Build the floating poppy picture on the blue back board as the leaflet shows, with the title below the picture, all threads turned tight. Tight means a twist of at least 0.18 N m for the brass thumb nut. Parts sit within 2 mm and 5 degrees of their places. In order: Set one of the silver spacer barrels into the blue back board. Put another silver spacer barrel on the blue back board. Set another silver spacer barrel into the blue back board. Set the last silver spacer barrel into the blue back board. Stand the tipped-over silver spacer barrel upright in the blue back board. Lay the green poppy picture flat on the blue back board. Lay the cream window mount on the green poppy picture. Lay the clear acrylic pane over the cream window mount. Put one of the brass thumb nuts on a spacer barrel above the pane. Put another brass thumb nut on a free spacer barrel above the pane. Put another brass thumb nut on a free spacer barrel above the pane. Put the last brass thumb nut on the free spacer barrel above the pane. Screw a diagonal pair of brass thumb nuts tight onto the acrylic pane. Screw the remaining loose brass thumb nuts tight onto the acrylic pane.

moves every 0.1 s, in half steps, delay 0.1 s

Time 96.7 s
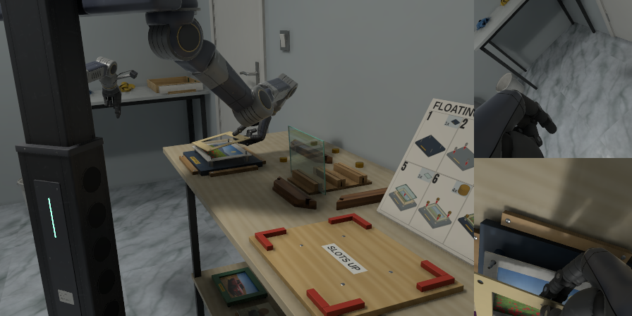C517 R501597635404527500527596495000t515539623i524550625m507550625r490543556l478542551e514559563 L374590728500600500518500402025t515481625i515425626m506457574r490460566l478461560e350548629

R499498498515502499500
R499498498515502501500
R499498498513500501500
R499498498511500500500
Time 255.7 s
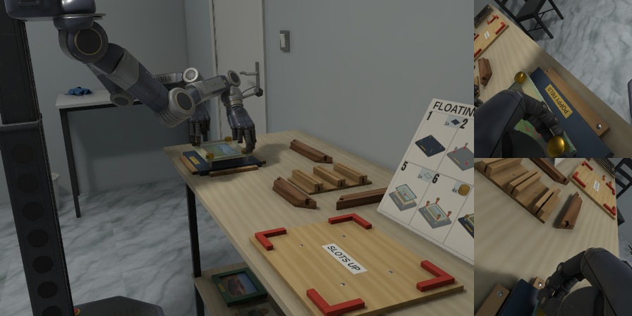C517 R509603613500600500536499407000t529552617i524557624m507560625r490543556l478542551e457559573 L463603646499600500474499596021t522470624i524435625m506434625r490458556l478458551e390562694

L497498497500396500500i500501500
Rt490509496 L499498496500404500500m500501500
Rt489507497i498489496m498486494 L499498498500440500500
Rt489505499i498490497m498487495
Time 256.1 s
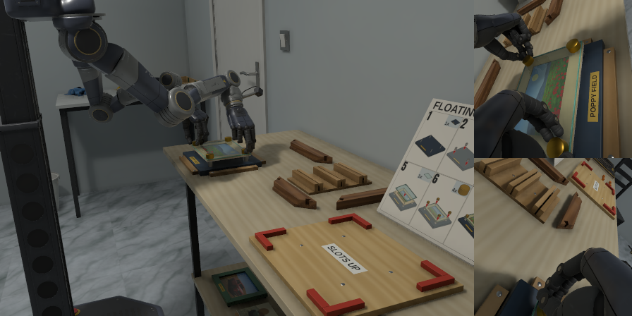C517 R509602613500600500536499407000t529552618i524557624m507560625r490543556l478542551e457558573 L463602645500600499416500555021t522471624i524436625m506433625r490458556l478458551e372575681

Rt489504499i498491497m498488495 L498500501502498499500
Rt489502500i499492497m499489495 Lt500498500
Rt488499501i499493498m500490496 L496500500500500500500t500498499
Rt488496502i499495498m500492496 Lt493502500i500501501m500504500r500502510l501503509
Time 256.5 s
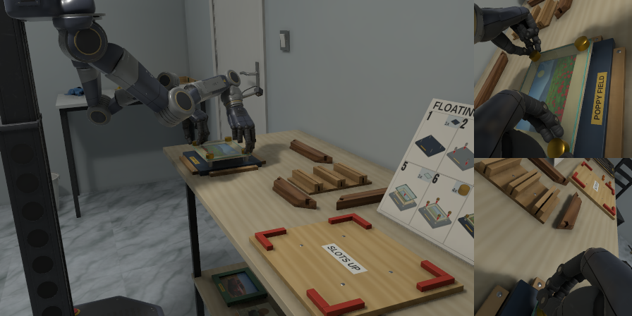C517 R509602613501600499536499407000t529551618i523557625m506559626r490543556l478542551e458558573 L463602646500600500414500552021t522471624i524436625m506434625r490458556l478458551e371576678

Li500507501m500505500
Rt488495503m499493497 L498502501t493503501i500503501m500505500e504496509
Rt488496502m500492497 L496502501500504500500i500505500m500499500
Rt488499501i500493498m500491496 L494500502500512500500t499494499i499502499m500503499
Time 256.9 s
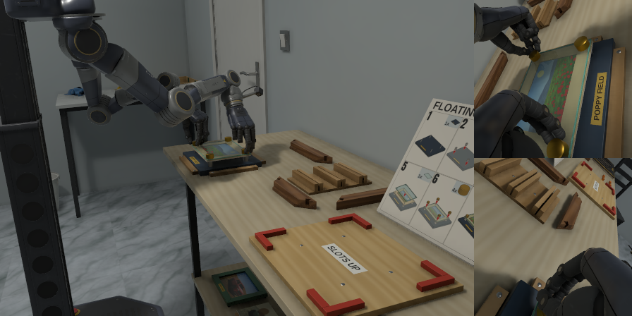C517 R509602613501600500536499407000t529551619i523558625m506559626r490543556l478542551e458558573 L463602645500600500414500552021t516474624i524440626m506437626r490460566l479461560e371576678

L494500502500530500500t501482495i498508497m499509496r500500498l500500498
L496502501500548500500t502472490i497513494m499515494r500500497
L497502503500572500500t502471489i497515494m499515493l501500497
Rt488498502 L497500503500592500500t501471489i498516494m500515493r500500497l501499497
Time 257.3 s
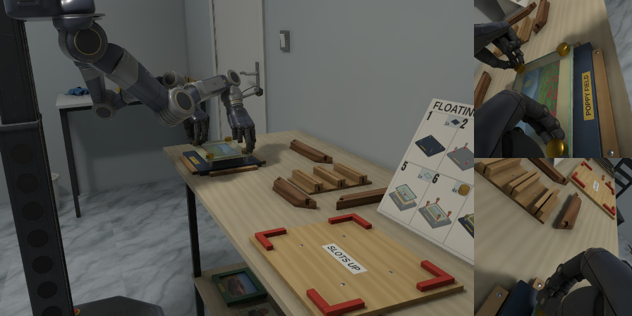C517 R509602613501600500536499407000t529551619i524558625m507559626r490543556l478542551e458558573 L463603646500600500432500574017t518471624i523440625m506438625r490460564l479461558e374572685

Rt488497502i499494498 L497500503500600500500t498472489r500500497
Rm499492497 L497500503500598500500t494473489m500513494l500500498
Rt488496502 L497500503500586500500t490474490r500500497l500500498
Rt488495502i499495498 L497498503500568500500t486475490l500500498
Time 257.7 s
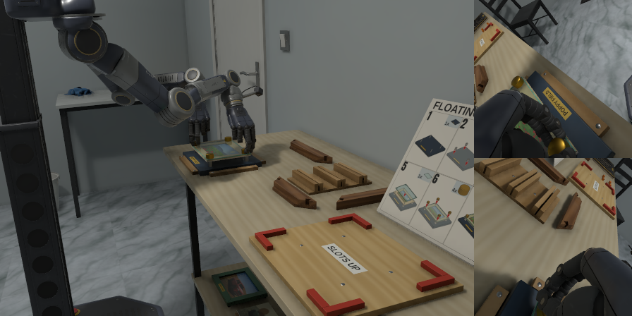C517 R509602613501600500536499407000t529551619i524558625m506559626r490543556l478542551e458558573 L463603646500600500498500600011t527467623i524442625m505440624r490460561l479461555e391561694

Rm500493497 L501498504500540500500
Rt487494503 Lt484478490m500513493r500499498l500499498e522484502
Rt488495503
Rt488497502i499494498m499492496 Lt482478490i497513494r499499498l500499498
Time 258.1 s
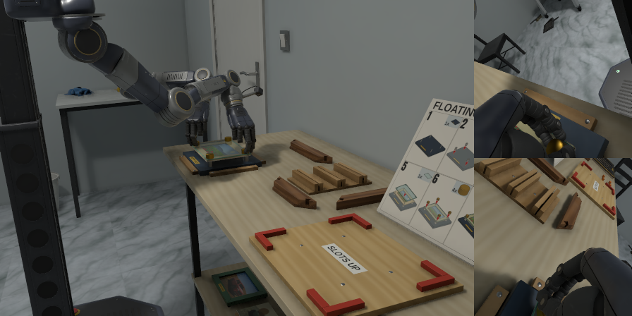C517 R509602613501600500536499407000t529551619i524558625m507559626r490543556l478542551e458558573 L463603646499600500522501598009t527465623i525443625m505440625r491459558l479460553e400556695

Lt489483494i497509496m501511495
L503496503501494497500t495495499i499503499m501504499r500500501l500500501
Rt488496502m500492497 L501496504501482497500t501501500i500499500m500499500
L499496503499456498500t500502500i500498500m500499500
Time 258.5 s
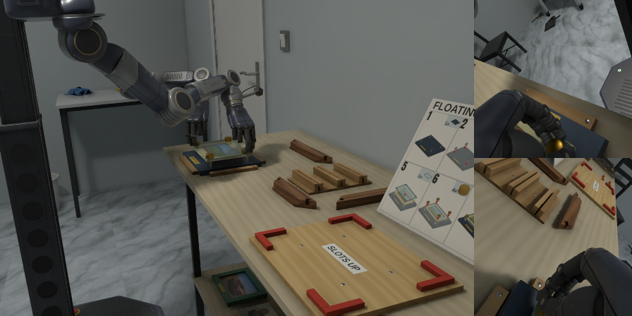C517 R509602613501600500536499407000t529551619i524558625m506559626r490543556l478542551e458558573 L463603646499600500519500598011t527466623i525441625m505439625r490459558l478459552e400556695

L499498503500430500500t499503500i500498500m499498500
L498498501502418499500t499504500i500497500m500497499e427538489
L498498501502418499500
L496498500499418498500i500498499m500498499
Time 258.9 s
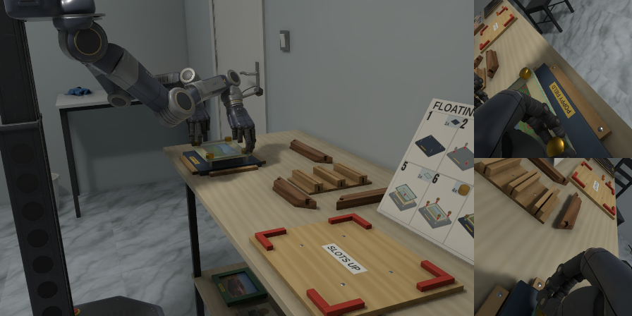C517 R509602613501600500536499407000t529551619i524558625m506559626r490543556l478542551e458558573 L463602646500600500468499595018t526470623i525437625m504435625r490459558l478459553e387563694

L497498499499424498500t500500499
L497498499500452500500t500499500m500501500
Lm500501500
L497500499500498500500t496501501i499498501m501500501r500500502l500501502
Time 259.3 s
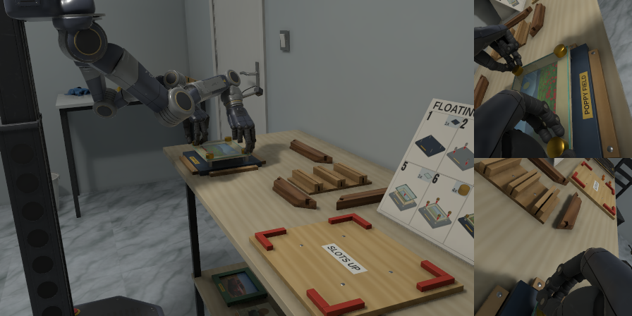C517 R509602613501600500536499407000t529551619i524557625m506559626r490543556l478542551e458558573 L463602646500600500430500571020t526470623i525436624m504434624r490459558l478459553e375571686

Lt494502501
Lt489501502i499501501m502502501r500501507l501501506
Lt492493501i499504500m501505500
L496500501i499505500
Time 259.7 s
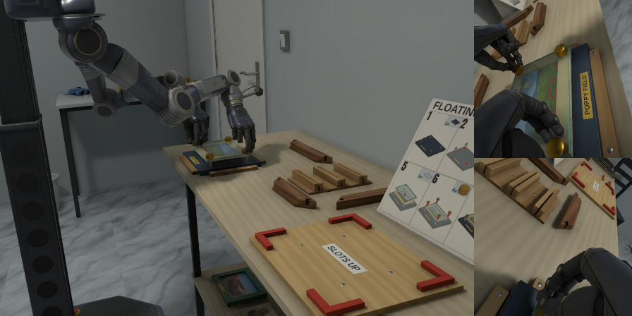C517 R509602613501600500536499407000t529551619i524558625m506559626r490543556l478542551e458558573 L463602646500600500430500571022t519472624i524435625m506435626r491460563l479461557e375571686

L496502501500504500500t497501499i500505500m500500499
L498502501500512500500t498493497i500502499m500504498
L498502501500530500500t499481493i499507497m500510496r499499498l500500498
L497502503500546500500t501469489i498511496m499514495r500500497
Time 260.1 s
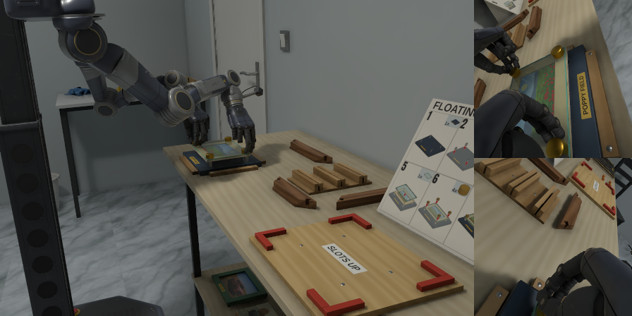C517 R509602613501600500536499407000t529551619i524557625m506559626r490543556l478542551e458558573 L463603646500600500435500576019t517471624i524439625m506436625r491460566l479461559e375571687

L497500503500558500500t501466486i497513495m499516493l500500497e549462537
L496500501500566500500t500468487i497514495r500500497
L498500501500568500500t497470487r500500497l501499498
L498500501500568500500t495471488l501499498
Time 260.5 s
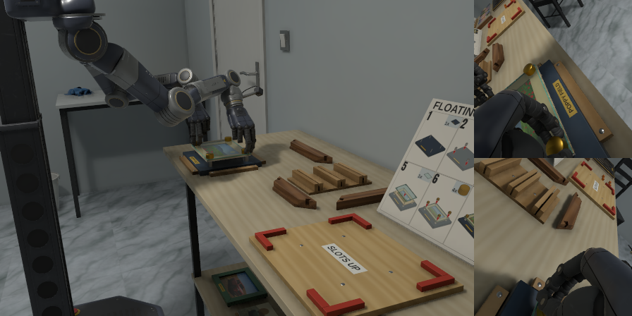C517 R509602613501600500536499407000t529551619i524558625m506559626r490543556l478542551e457558573 L463603646500600500474500597014t523466624i523438625m505438625r490460562l479461556e385564694

L498500501500566500500t492472488r500500497l501499498
L496498500500560500500t488472488i499516494m501513494l500500498
L494498500500538500500t485473488i499515495r500499497l500500498e540476504
L492498501500516500500t482474489i498517494l500500498
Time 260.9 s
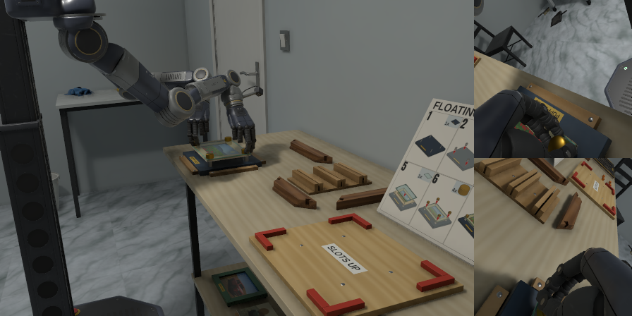C517 R509602613501600500536499407000t528551619i524558625m506559626r490543556l478542551e457558573 L464603646500600499519501598010t530464623i523438625m504441624r490460559l479460554e399557695

Lt481474488
Lt480474488i498517494r499499498l500499498
Rt491495503i499495499m500493497 Lt487480492i499513496m501508496r499499499l500499499
Rt490487504i500502500m500500498r500499502l500499501 Lt494493499i500504499m501503499r500500501l500500501
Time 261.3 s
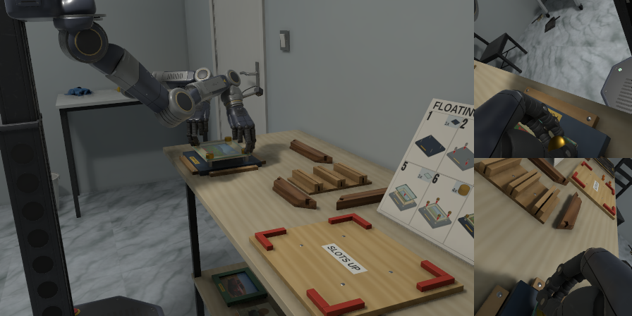C517 R509602613501600500536499407000t529551619i524558625m506559626r490543556l478542551e458559573 L464603646500600499522501598010t529464623i524438625m504441625r490459557l479459551e400555696

R490500506t490473506i501512500m500512499r500499504l501498505 L494496500t500501500i499499500m500499500r501501501l500501501
R490492506t490469506i501516500m500517499r500496507l501497506 L494486500t500502500i499497500m500498500
R490480506t489467506i500519500m500519500r500498508l501498507e491500510 L493478503t500503500i499497500m500496500
R490476508503494501500t487463503i499513500e465516526 L494478502502496499500t499504500i500496500m500497500
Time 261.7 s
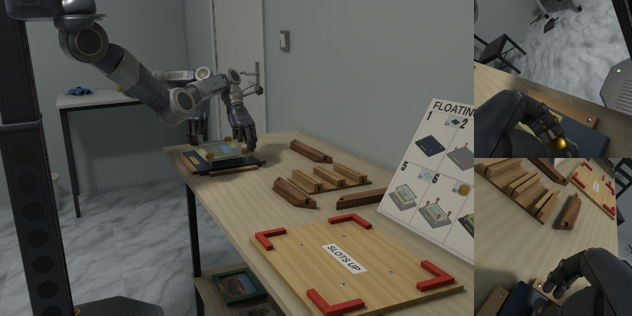C517 R509601614500600500536500407023t525532623i524570625m506572625r490540561l479539556e458558573 L463601646500600499522501597014t530466624i523435625m504438625r491459558l478460552e401555696

R497478497502492499500t491481500l500500502e445526536 L496482501502492499500t493514501i500489500m501488500r499500503l500500503
R501484487498492501500t496494500i500503500l500500501e460518524 L497486499500490500500t490519501i500485500m501483500r499501504
R503484486497494499500t500503500r500500501e485506506 L497486499500490500500t489516501i500489500m502485500l500501503
R503482490499494498500t501505500e494504500 L497486499500492500500t492509500r500500505l500500502
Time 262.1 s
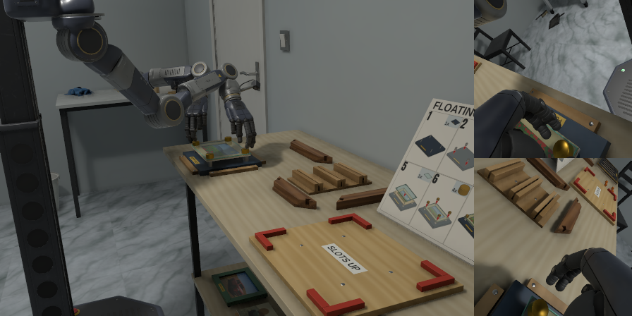C517 R508596613499600500541500409056t514509624i524580625m506580625r490540565l478539559e449563579 L462597647500600500517500599042t523481625i523423625m504424625r490460561l478460555e399554697

R502480489500492500500e492506501 L497486499500490500500t495504500
R511470466500482500500e490516485 L488480502500480500500l501500502
R521460436500470500500e491526461 L476472509500470500500t498501500r500500502
R524456418500466500500 L469470514500466500500l500500502
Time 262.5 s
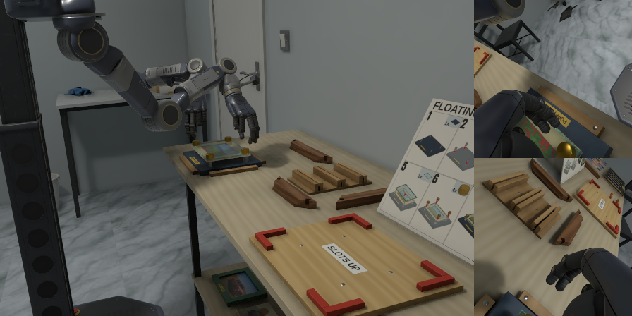C517 R510591608500600500551500414053t515513624i524580625m506580625r490540566l478539559e447565577 L461593648500600500504500600052t516487625i523420625m506419625r490460565l478460557e396555698

R525454415500464500500 L466472513500464500500l500500502
R528454416500462500500 L466474513500464500500
R527454419500462500500 L469476514500464500500
R527456419500464500500 L470476516501464502500
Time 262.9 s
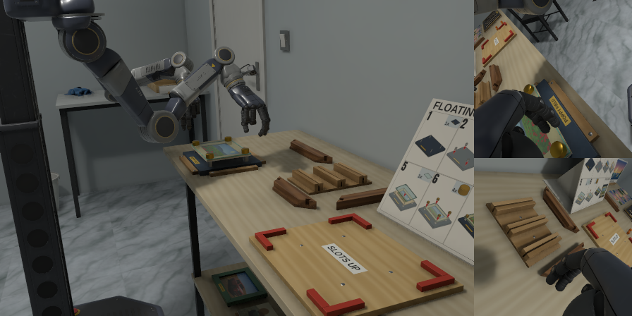C517 R516581589499600500572501431053t515513624i524580625m506580625r490540566l478539559e447570565 L454587651501600499477501597052t515487625i523420625m506419625r490460566l478460559e383559699

R527456419499464498500 L468476517501464502500
R523458425499466498500 L467474515500464500500e450508493
R520462435500472500500 L469474514500464500500
R512476459500482500500 L469476514500464500500
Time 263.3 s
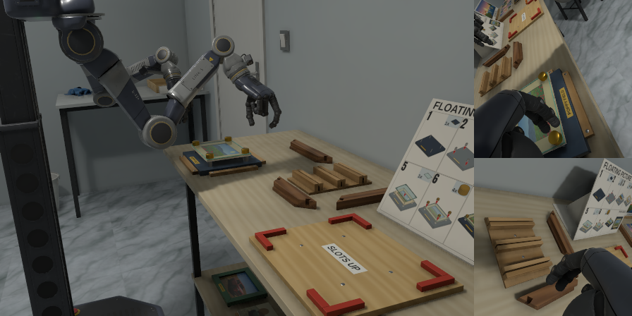C517 R522572573500600500588500452053t515513624i524580625m506580625r490540566l478539559e447572556 L447582655500600500451501587052t515487625i523420625m506419625r490460566l479460559e371562697

R504492483 L467476515500464500500
L468474517501464502500
L468474517501466502500
L467476515500466500500
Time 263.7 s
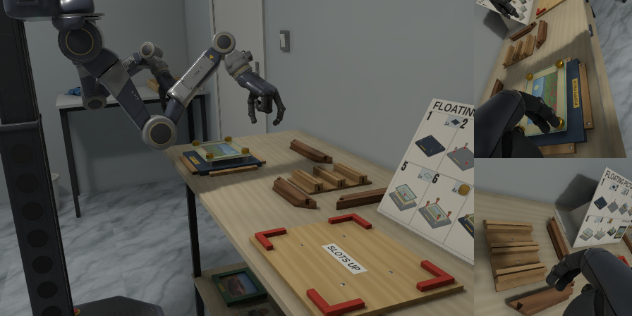C517 R523570569500600500590500457053t515513624i524580625m506580625r490540566l478539559e449572554 L441576659500600500429500570052t515487625i523420625m506419625r490460566l479460559e361565694

L467476515500464500500
R497498499 L469474514500464500500e470502488
L469474514500468500500e474498493
L478484510501480502500e485500495
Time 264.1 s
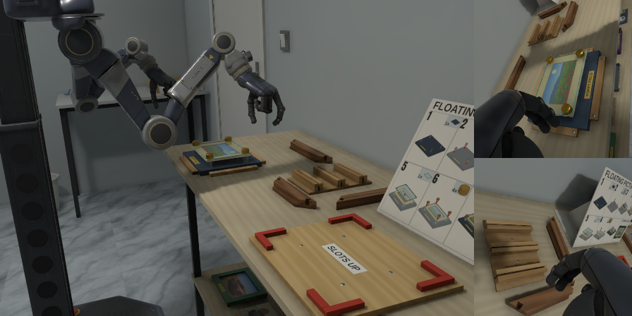C517 R523570569500600500590500457053t515513624i524580625m506580625r490540566l478539559e449572554 L434571662501600499412501548052t515487625i523420625m506419625r490460566l479460559e353566689

hold
hold
hold
hold
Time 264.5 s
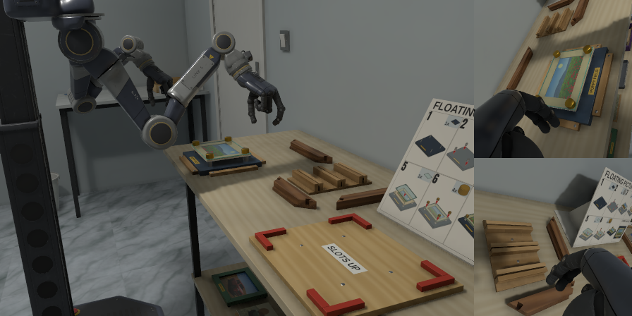C517 R523570569500600500590500457053t515513624i524580625m506580625r490540566l478539559e449572554 L432570664500600499410500543052t515487625i523420625m506419625r490460566l479460559e351566688

hold
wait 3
R491510516500486500500t500505500i500495500m500495500
R485520534500474500500
R480526544500468500500i500495500m500495500
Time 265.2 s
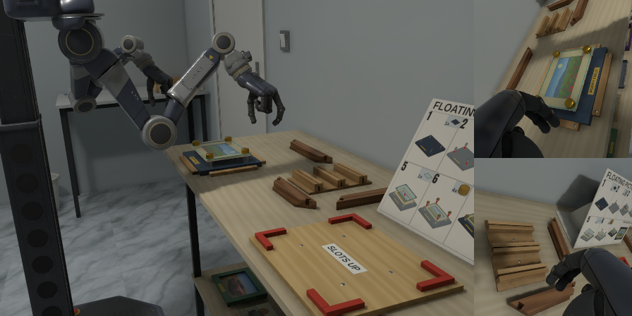C517 R522571571500600500592500460051t515513624i524580625m506580625r490540566l478539559e448572554 L432570664500600500410500543052t515487625i523420625m506419625r490460566l479460559e351566688

R480530548500464500500t500504500i500496500m500496500
R481530550500462500500i500498500m500499500
R481530550500464500500t501513498i499494499m500494499r500500498l501500498
R481530550500464500500t500502500i500498500m500499500r500500499l501500500
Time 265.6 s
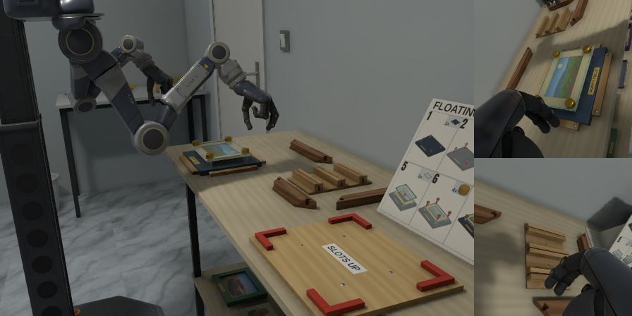C517 R519577581500600500599500486040t515519624i524574625m506574625r490540566l478539559e442576553 L432570664500600500410500543052t515487625i523420625m506419625r490460566l479460559e351566689

R478530549502462499500t501511498i499494499m500494499r500500498l501500499
R480528548502462499500t500495501i500502501m500502501r500500501l500500501
R480530548500464500500
R481530550500464500500
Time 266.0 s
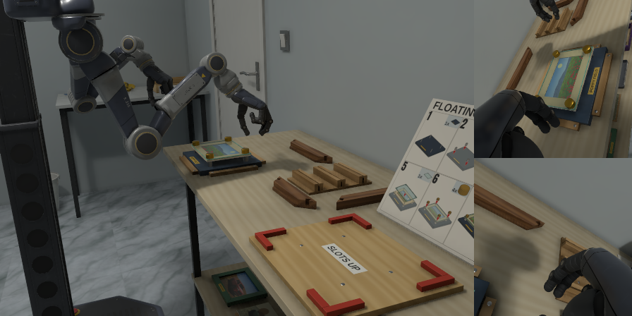C517 R515584593500600500599500514027t516527623i523569625m506570625r490540565l479539559e437578552 L432570664500600499410500543052t515487625i523420625m506419625r490460566l479460559e351566689

R481530550502464499500
R480528548502464499500
R480530548500462500500
R481532546500462500500
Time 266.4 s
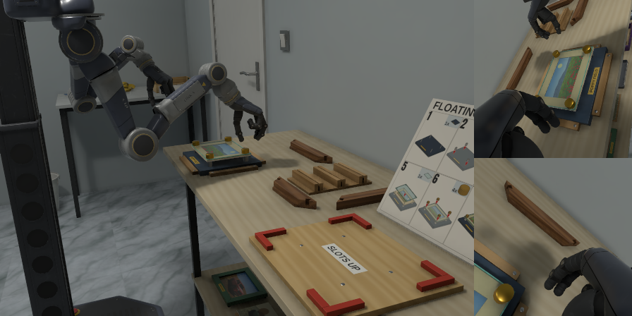C517 R511591604500600500591500541037t515521624i523573626m506573626r490540566l479539559e435579552 L432570664500600499410500543052t515487625i523420625m506419625r490460566l479460559e351566689

R483536541502466499500
R487542527502470499500
R492544512502476499500
R499526503502486499500
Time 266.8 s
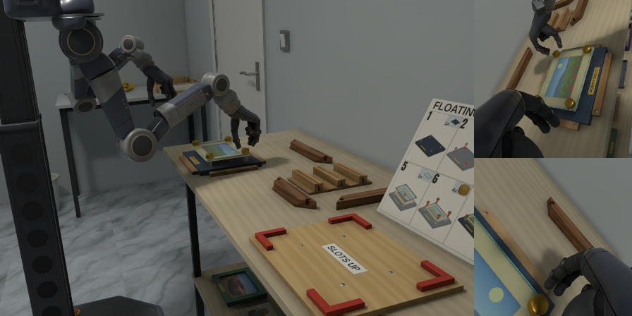C517 R507599613500600499577500564037t515521624i523573626m506573626r490540566l479539559e433580551 L432570664500600499410500543052t515487625i523420625m506419625r490460566l479460559e351566689

R499508498
hold
hold
Rt500509500i500490500m500491500
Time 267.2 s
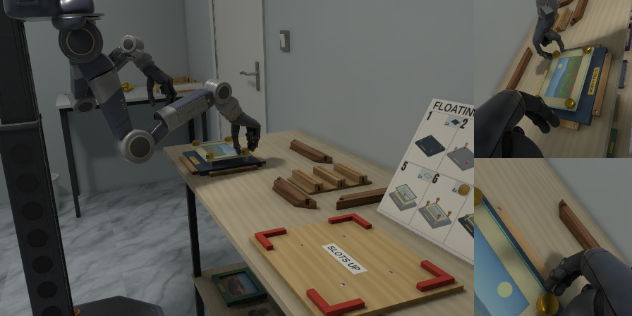C517 R507603614500600500573500569037t515521624i523573626m506573626r490540566l479539559e432580551 L432570664500600499410500543052t515487625i523420625m506419625r490460566l479460559e351566689

R499498498t500513500i500486500m500487500
R499498498500504500500i500486500m500487500
R499500498500512500500t500504500i500496499m500498500
R497500499500528500500t501511496i499493497m499495497r500500499l500500499
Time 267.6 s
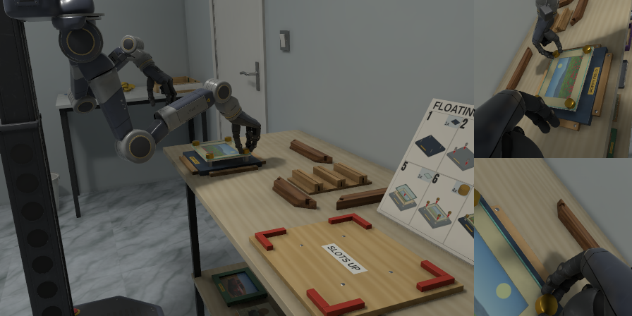C517 R508602614500600500575500567020t515529625i524563627m507564627r490540566l479539559e432580551 L432570664500600499410500543052t515487625i523420625m506419625r490460566l479460559e351566689

R497500497501548502500t503523491i498489495m499490494r500500497l501500497
R497500497500572500500t504530487i497484493m499486492
R499500498498592501500t506528488i497484494r500500497e512494525
R501498497498604501500t508528488i497483494m499483492r500500497l501501497
